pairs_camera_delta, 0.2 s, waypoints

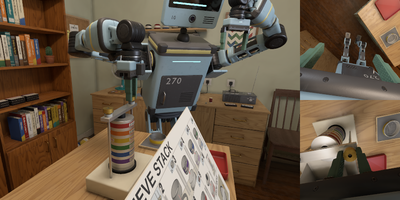R -64 -12 627, -2 97 25, 33 -23 92, 27. L 389 -246 846, -2 97 25, -95 6 -29, 110. Base. Camera 421, 2 -97 -25

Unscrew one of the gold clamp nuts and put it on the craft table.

R: position x=+0 y=+0 z=-1 rotation rx=+0.9 ry=-26.2 rz=-6.6 grip=-12 | L: position x=+0 y=+0 z=+0
